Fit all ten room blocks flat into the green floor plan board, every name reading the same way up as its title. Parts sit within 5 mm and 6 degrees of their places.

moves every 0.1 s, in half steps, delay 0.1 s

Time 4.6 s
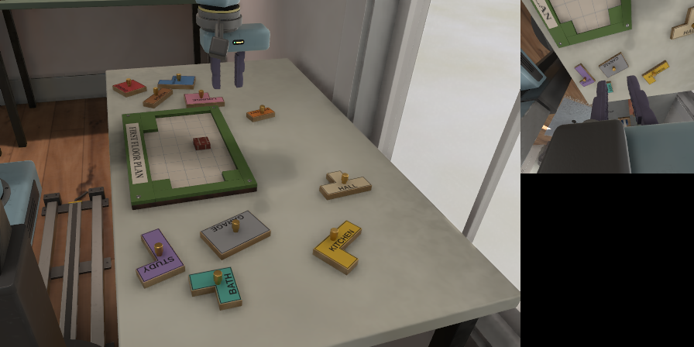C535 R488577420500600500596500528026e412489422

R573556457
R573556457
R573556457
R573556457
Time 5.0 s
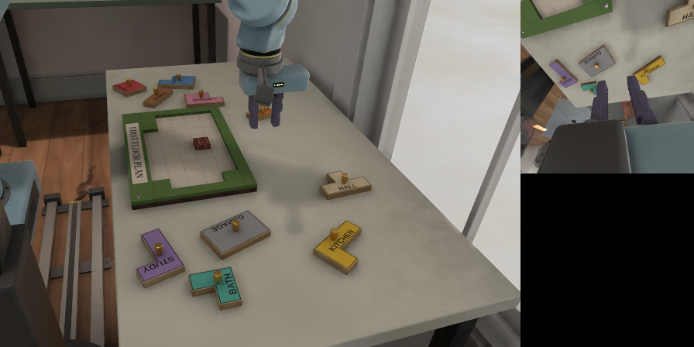C535 R504589410500600500596500529026e430499422

R575556457502498498500
R573556459
R569556462500500498500
R565556464
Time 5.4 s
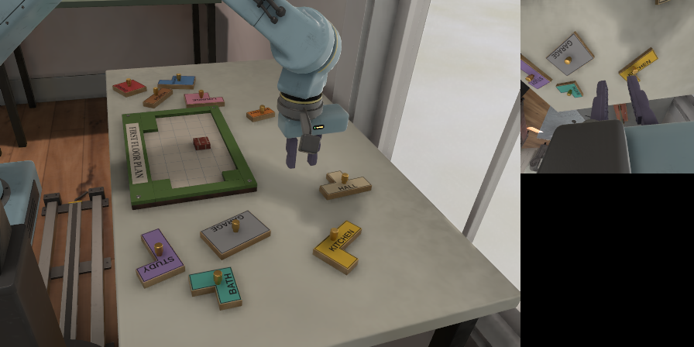C535 R520602401501600501596499529026e446512418

R555556468
R547556472
R537550479
R529542483
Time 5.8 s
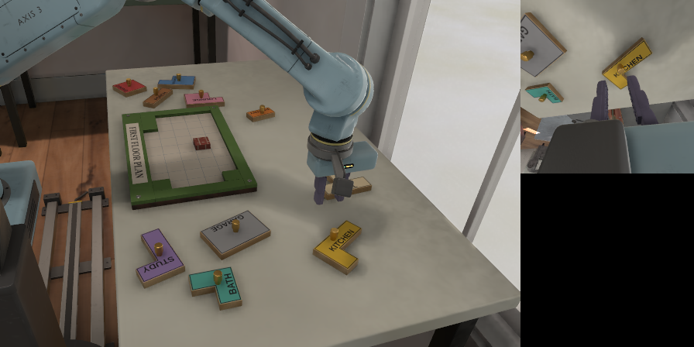C535 R531614394501600500596499529026e458526412

R520530491
R514518494
hold
hold
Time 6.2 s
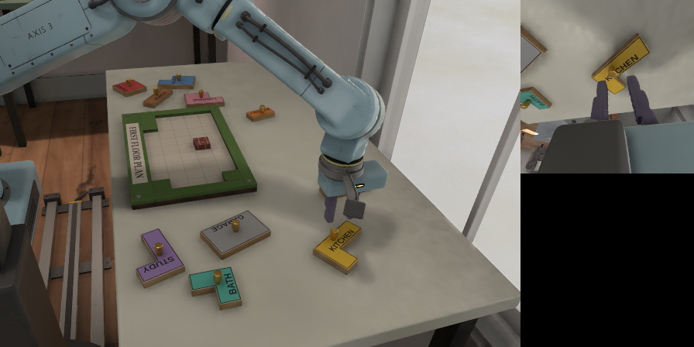C535 R535620391501600500596499529026e463534410

hold
R498510500e502506508
R498522498
R498532500
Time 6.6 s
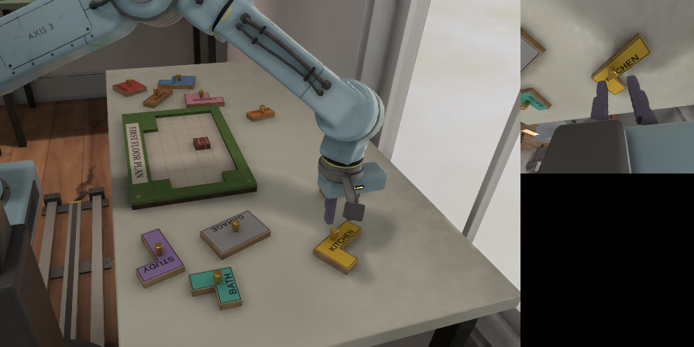C535 R535621391501600500596499529026e463534410

R500536498
R502534500
R502528500500500498474
R502520502
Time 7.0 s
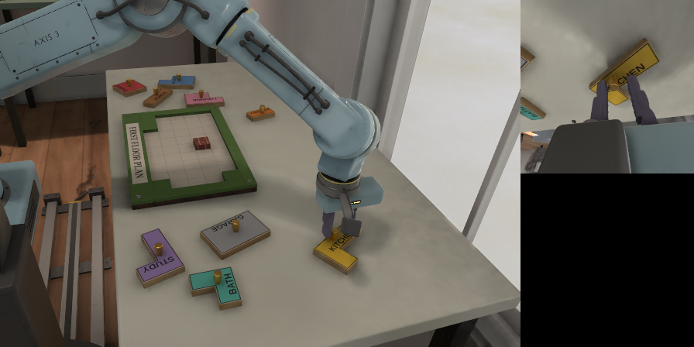C535 R535629391501600500596499529026e465538410

R502510502
hold
hold
hold
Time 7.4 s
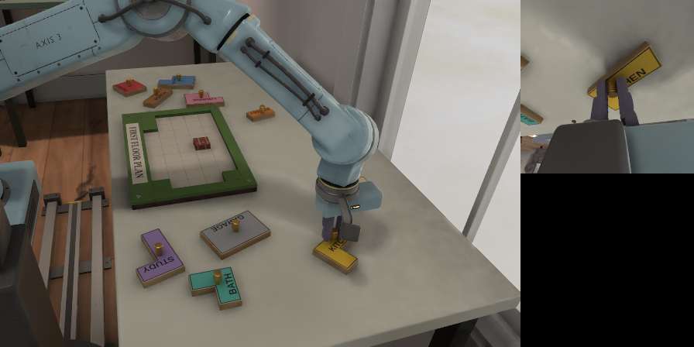C535 R535631391502600500596498529012e466539410

hold
R498488504500504500500
R494472508500512500500
R491448516500522500500
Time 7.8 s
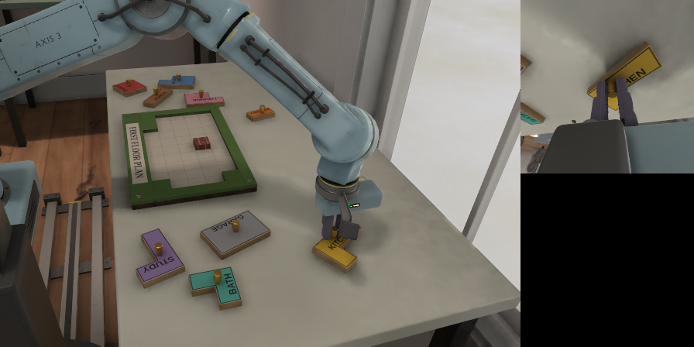C535 R535629392502600500596498527012e465539411

R485438521500532500500
R479446529500536500500
R475464537500536500500
R472482545500538500500
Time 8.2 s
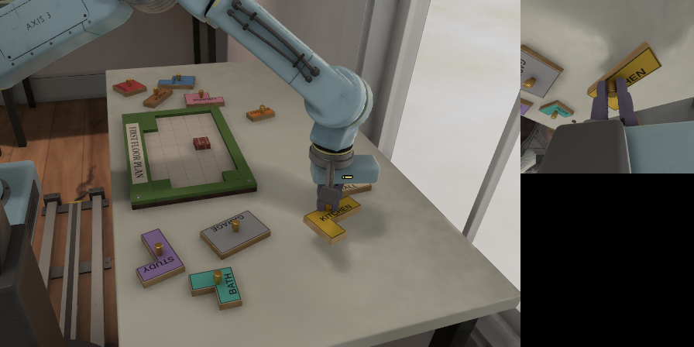C535 R531617397502600500600498503012e460531416

R466492553500538500500
R462500557500538502500e472486559
R460500559500538502500e470488561
R458500564500538500500e466488559
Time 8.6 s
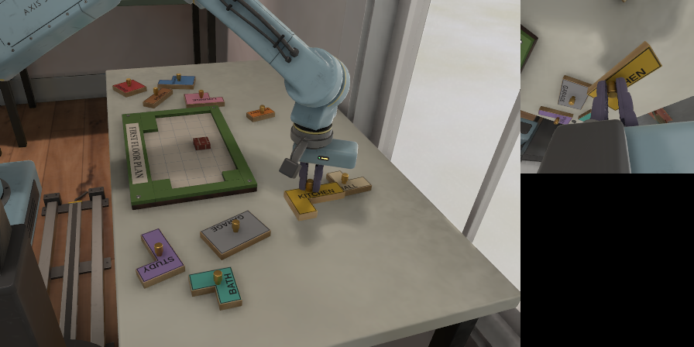C535 R524616409502600500596498474012e454526427

R458500564500538500500e464488555
R458500562500538500500e464490555
R458500562500538502500
R458500562500536502500
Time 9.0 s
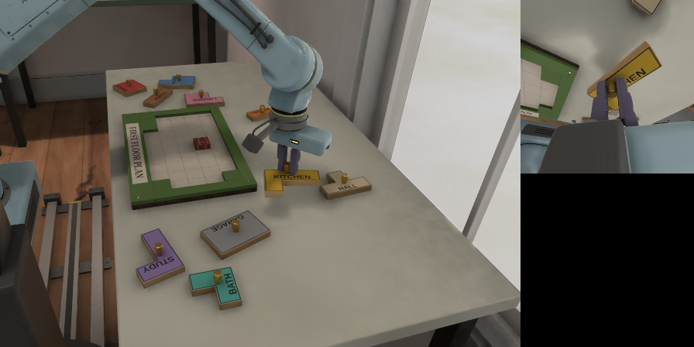C535 R515616423502600500585498447012e447523440

R458500562500536500500
R458498562500538500500
R458500564500538500500
R458502562500538500500
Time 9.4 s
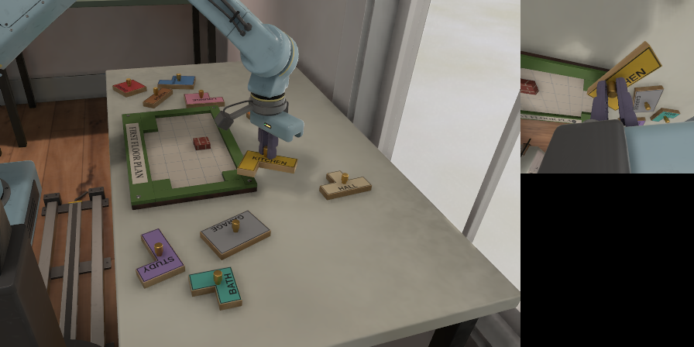C535 R506616437502600500566499425012e438522451

R458500562500538500500e454508554
R458500562500538502500e454510552
R458500562500538502500e454510548
R458500562500538500500e452510546
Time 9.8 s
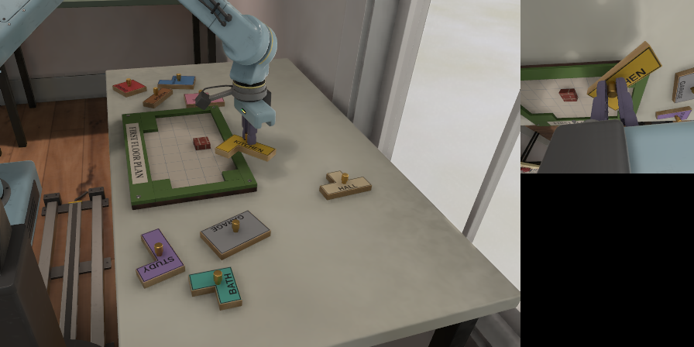C535 R497616451501600499541499409012e428523462

R460500561500536500500e452512544
R460502559500538500500e451516542
R464502553500538500500e455518538
R468508547500538502500
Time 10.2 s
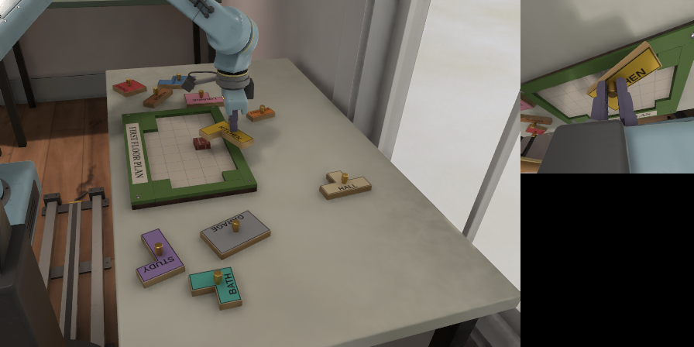C535 R488616464501600499513499401012e418526473

R473516541500536502500
R479522533500536500500
R483524525500532500500
R489520516500524500500
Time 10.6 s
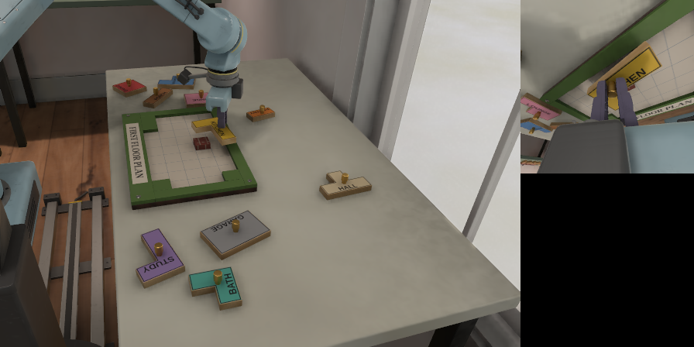C535 R483620473501600499485499401012e411531480

R494512508500516500500
R496504504500508500500
hold
R500500500
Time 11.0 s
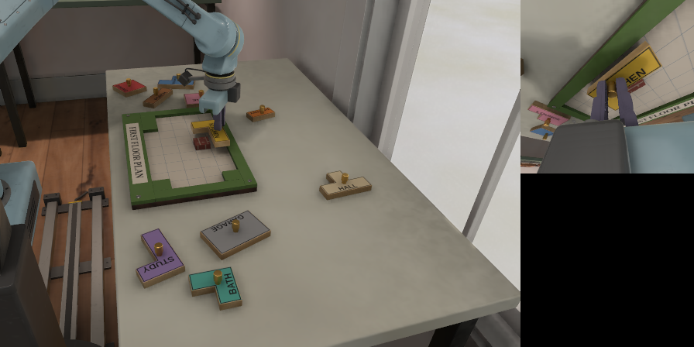C535 R482622475501600499475499403012e409534483

hold
hold
hold
R500506500500502500500
R500512498
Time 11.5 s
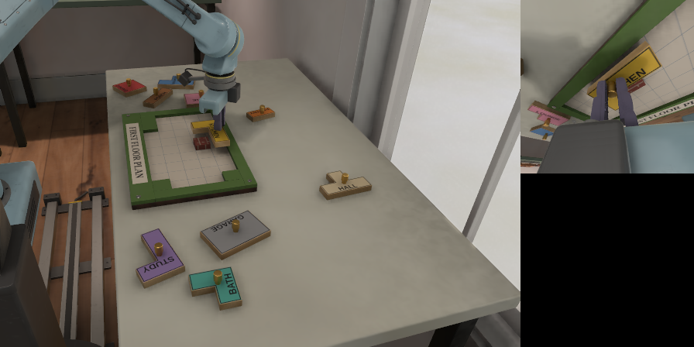C535 R482622475501600499475499403012e409534483

R500512498
R500508498
R498506498
R498506496
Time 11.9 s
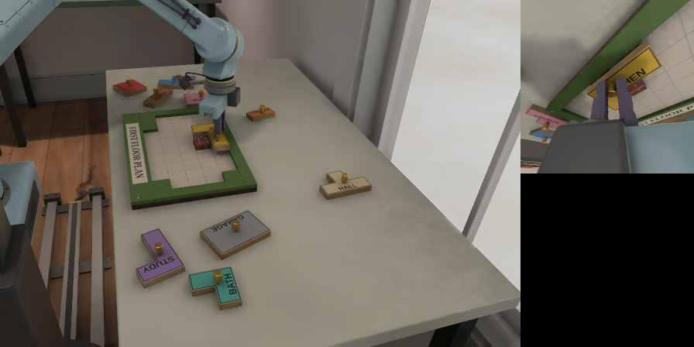C535 R482625474500600499475499403012e409536483

R498508496
R500510498
R500512500
R502510502
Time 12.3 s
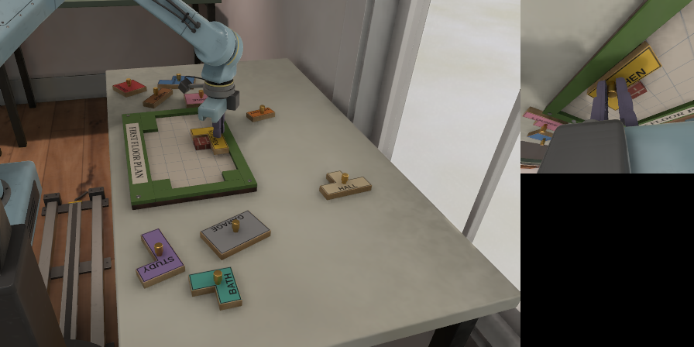C535 R481627474501600499475499403012e410536483

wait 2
R500502500
hold
R500502500500500500514
hold
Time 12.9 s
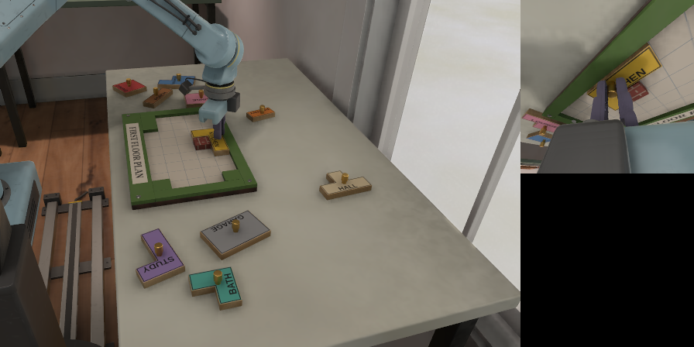C535 R482628474500600499475499403012e410537484

hold
hold
R500498500
R500490502
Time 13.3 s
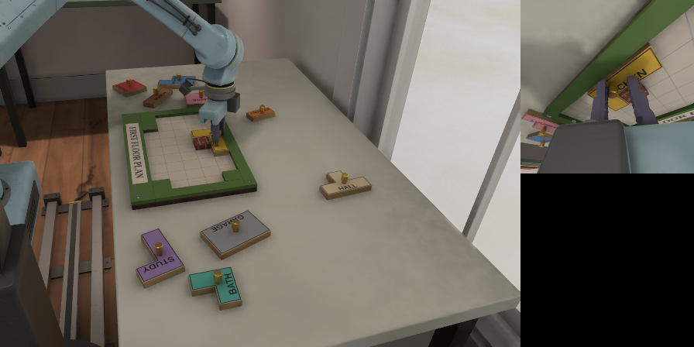C535 R482628474500600499475499403026e410538484

R500480504
R500468506e490486498
R498460510e486482497
R493464524e480484499
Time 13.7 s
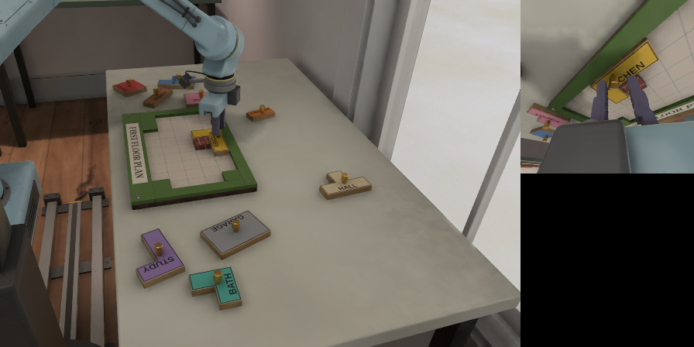C535 R482623475500600499474499403026e409536483

R487476540e476496507
R480488565e471508515
R475498583500498500500e467518521
R471502593e469522521
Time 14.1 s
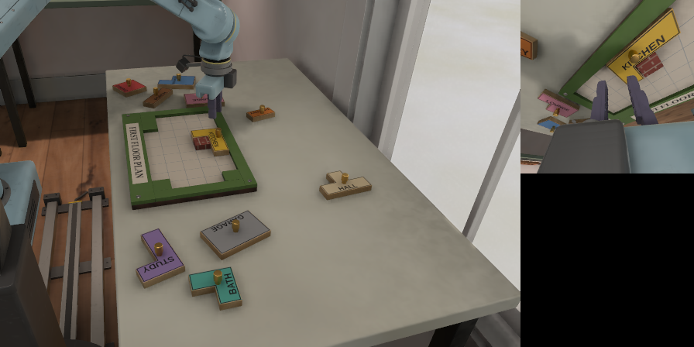C535 R478618486500600499475499403026e404534485

R472500599500498500500e471526521
R470500601e473530521
R470502601502498500500e479532519
R470508599502498500500e485536519
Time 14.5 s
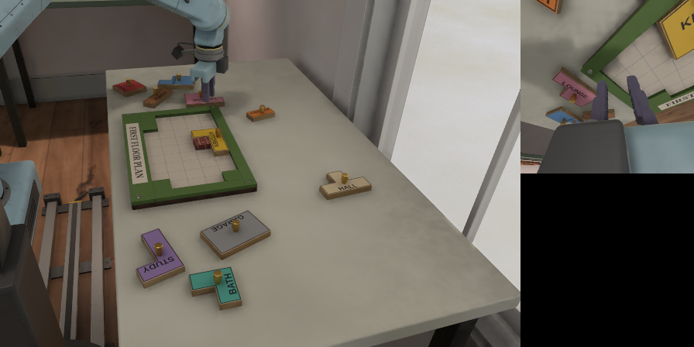C535 R472618508500600499476499403026e397540490

R469514597e491540518
R473518587500498500500e497542516
R479520571e500538512
R486516549e504526508
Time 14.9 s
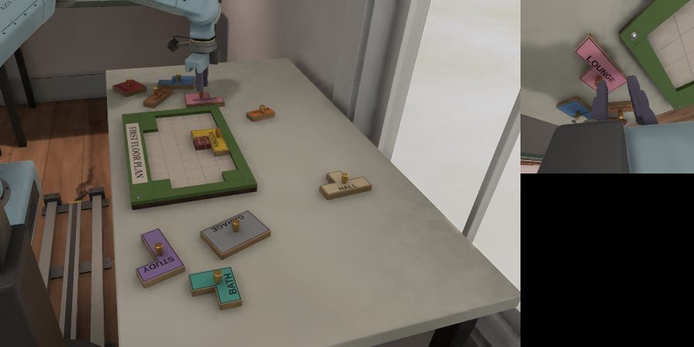C535 R466621528501600499477499403026e395549493

R491510530e506518506
R498504512e502510502
R500500504
hold
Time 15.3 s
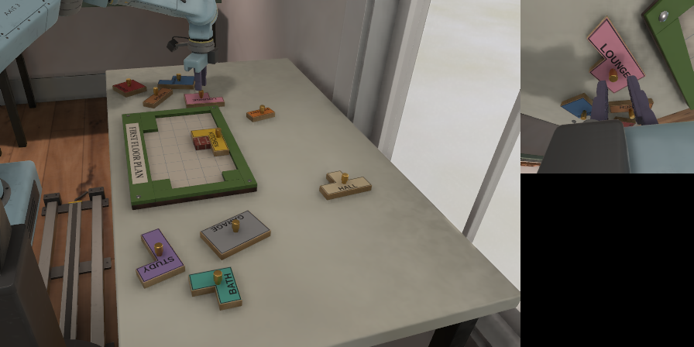C535 R465623534501600499477499403026e396553495

R500500500
hold
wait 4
R502512498500498500500
R500524498
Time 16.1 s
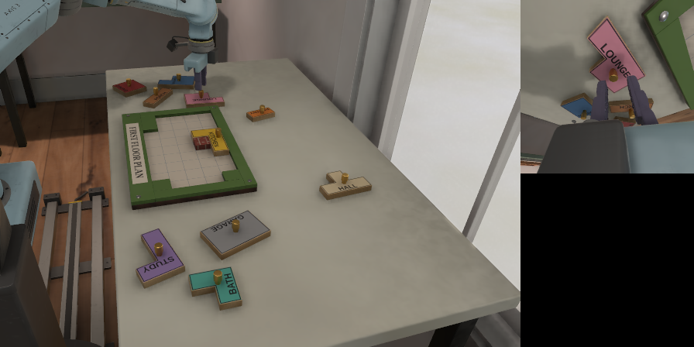C535 R465623534501600499478499403026e396553495

R500532498
R498532498502500502474
R500522498
R500510498500500500500
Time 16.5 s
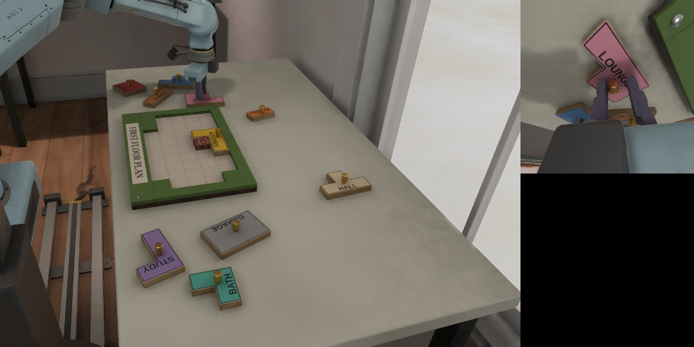C535 R465630534500600500478500402022e396556495

hold
hold
hold
hold
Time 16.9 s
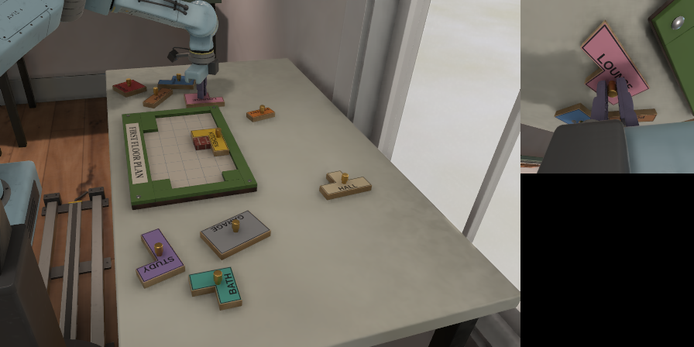C535 R465630533500600500478500402012e396557495

R500488496500496500500
R500472492500490500500
R499452484500480500500
R497440476500472500500
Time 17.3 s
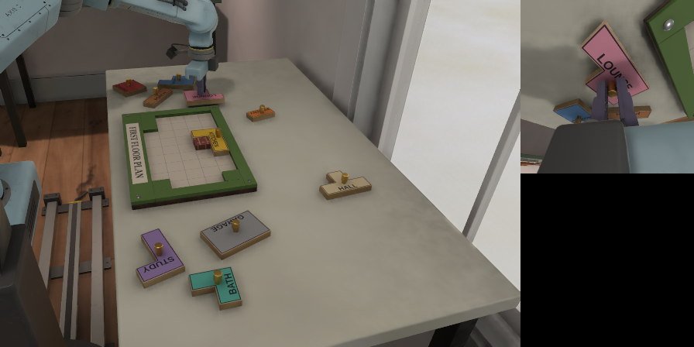C535 R465626532500600500484500401012e396554495

R495446468500468500500e487444484
R495464462500464500500e486454487
R494484454498462500500
R492494448498462500500
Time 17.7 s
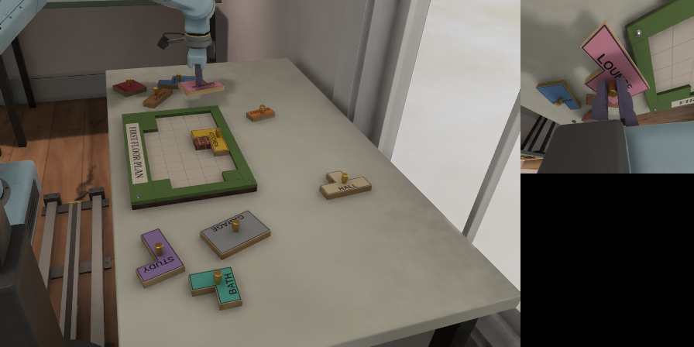C535 R464617525500600500509500400012e393543492

R490498442500462500500
R490500438500464500500
R492500436500462500500
R490500438500462500500
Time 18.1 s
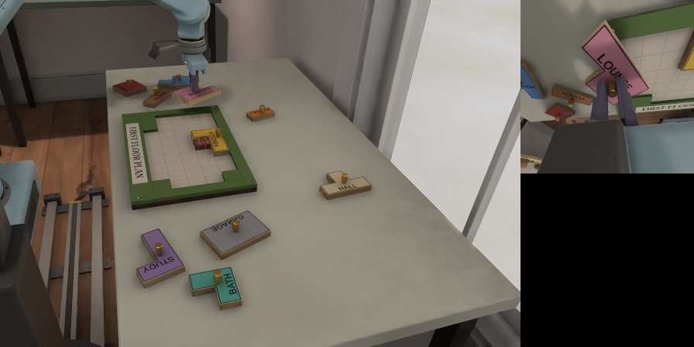C535 R461617512500600500538500407012e391532487

R492498438500464498500
R490498436498462498500
R492500436498462500500
R492500436500462500500e509462470
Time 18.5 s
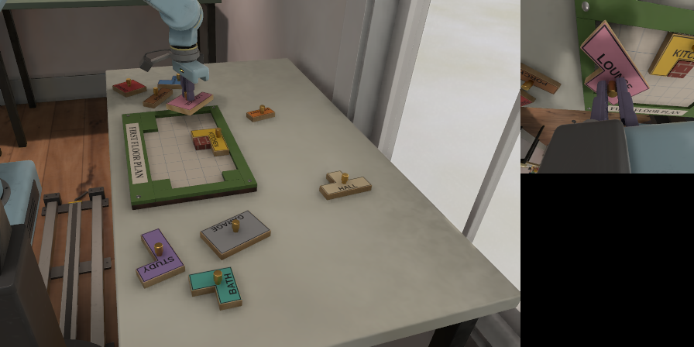C535 R459617498501600500563499422012e392522481

R490498436500462500500
R490498438500464500500
R492500440500464500500
R492504444498462500500
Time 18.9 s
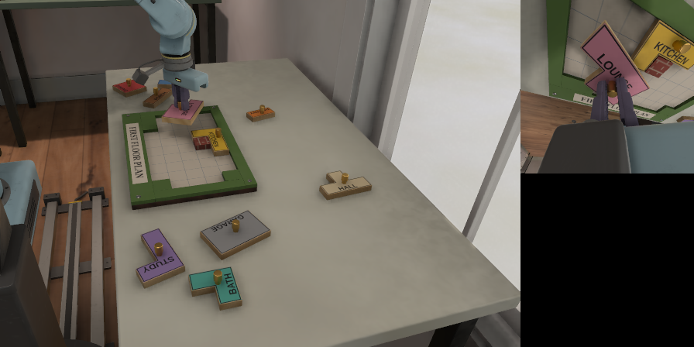C535 R457616484501600500582499443012e394514473

R492510452498462500500
R495514460500462500500
R495520468500466500500
R495522474500470500500
